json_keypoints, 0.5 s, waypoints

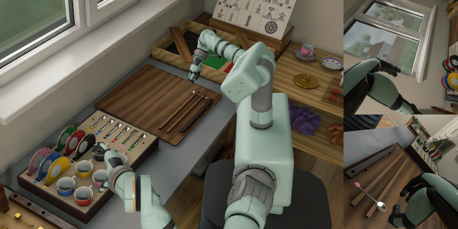R 299 -650 78, 1 1 -100, 43 90 1, 11, tips 14 23 91, 15 56 92, 5 36 62. L 470 309 452, 59 -26 -77, -30 81 -50, 81, tips 13 10 103, 18 -89 104, 3 -90 105. Camera 241 1026 1259, 7 -77 -64, -99 -15 7
{"right": {"points": [297.3, -651.3, 198.0, 292.1, -664.3, 77.8, 305.6, -636.4, 78.3], "thumb": [14.0, 22.5, 90.6], "index": [14.6, 55.9, 91.6], "middle": [5.1, 36.3, 62.4]}, "left": {"points": [400.2, 340.2, 543.6, 455.3, 349.6, 426.2, 485.6, 268.2, 476.9], "thumb": [12.7, 10.4, 103.3], "index": [17.8, -89.1, 104.2], "middle": [3.4, -89.6, 105.2]}}

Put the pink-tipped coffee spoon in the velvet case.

{"right": {"points": [298.1, -654.7, 162.0, 291.9, -668.2, 42.0, 303.9, -640.5, 42.1], "thumb": [13.9, 21.5, 90.0], "index": [14.4, 56.3, 91.4], "middle": [5.8, 36.3, 61.8]}, "left": {"points": [399.9, 341.0, 543.3, 455.2, 350.6, 425.9, 485.6, 269.2, 476.6], "thumb": [12.7, 10.3, 103.3], "index": [17.8, -89.0, 104.3], "middle": [3.4, -89.5, 105.3]}}
